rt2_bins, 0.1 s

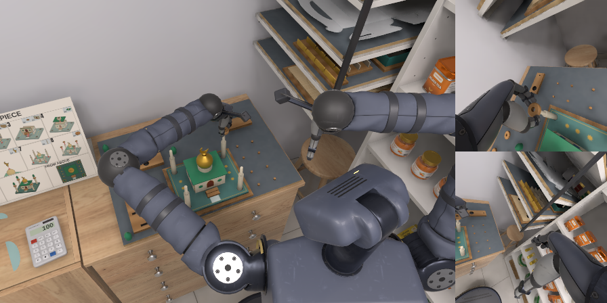R 330 1 444, 0 0 -100, 87 -50 0, 96, tips 15 -12 123, 21 106 124, 4 106 125, -13 107 122, -28 104 102. L 589 218 186, -2 1 -100, -95 32 2, 26, tips 15 -26 125, 24 -67 126, 6 -67 125, -10 -43 56, -22 -42 50. Base. Camera -198 250 1077, 61 -4 -79, -3 -100 2

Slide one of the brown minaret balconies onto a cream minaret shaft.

0 128 128 128 128 128 128 0 128 128 128 128 128 128 128 128 128 128 128 128 128 128 128 129 128 128 128 128 128 225 128 128 128 128 128 128 128 128 128 128 128 128 128 128 128 128 128 128
